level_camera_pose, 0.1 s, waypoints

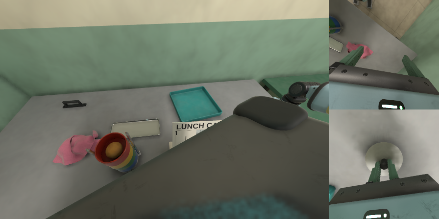R 608 529 362, 0 100 0, 88 -1 -48, 21. L -504 227 -64, 0 100 0, -88 0 -48, 110. Base. Head -29 52. Camera 572, 0 78 62, 100 0 0
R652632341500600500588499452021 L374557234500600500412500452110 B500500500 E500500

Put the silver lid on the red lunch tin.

R640622340500600500588499452000 E504499
